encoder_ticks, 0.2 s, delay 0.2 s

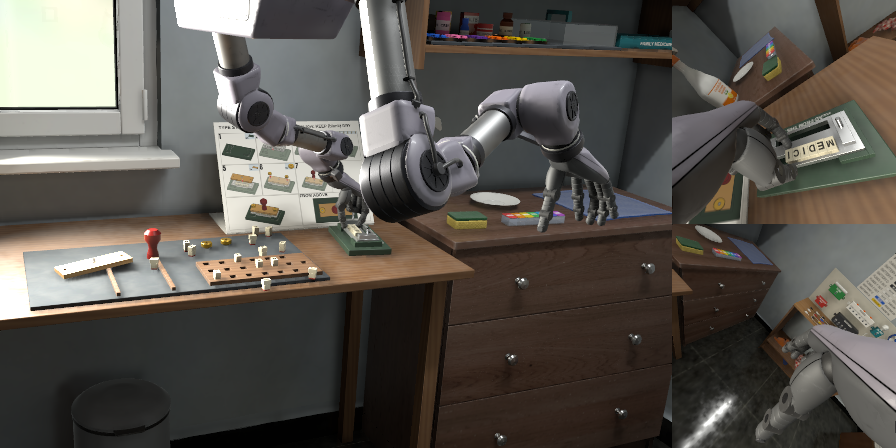R joints -19 28 129 16 -71 18, 385 -348 1072, 0 0 -100, 100 0 0, 96, tips 15 -12 123, 26 105 124, 5 106 125, -16 106 122, -40 102 103. L joints 16 13 56 26 -38 -23, 538 373 850, 0 0 -100, -99 12 0, 12, tips 15 -28 124, 22 -65 125, 5 -44 69, -11 -41 61, -28 -39 54. Torso joints 668. Base. Camera -688 -1052 1413, 61 74 -29, 78 -62 6
1835,2367,3521,2233,1237,2257,96,15,-12,123,26,105,124,5,106,125,-16,106,122,-40,102,103,2236,2191,2685,2348,1614,1790,12,15,-28,124,22,-65,125,5,-44,69,-11,-41,61,-28,-39,54,668,0,0,2048

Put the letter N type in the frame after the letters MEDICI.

1833,2368,3522,2233,1238,2258,96,15,-12,123,26,105,124,5,106,125,-16,106,122,-40,102,103,2175,2194,2790,2278,1585,1909,13,15,-27,124,22,-66,125,5,-44,74,-11,-40,66,-27,-38,59,668,0,0,2048
